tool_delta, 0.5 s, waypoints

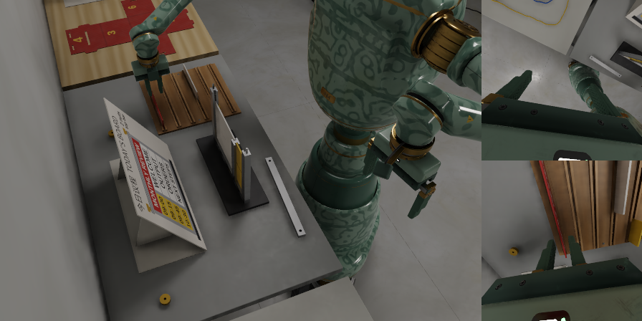R -288 1053 1184, 1 100 0, 93 -1 36, 26. L 283 716 525, 0 100 -1, -55 1 84, 110. Base. Camera 1155, 0 77 64, 100 0 0

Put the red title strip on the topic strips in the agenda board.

R500495564502501501500 L500500500 B500500500
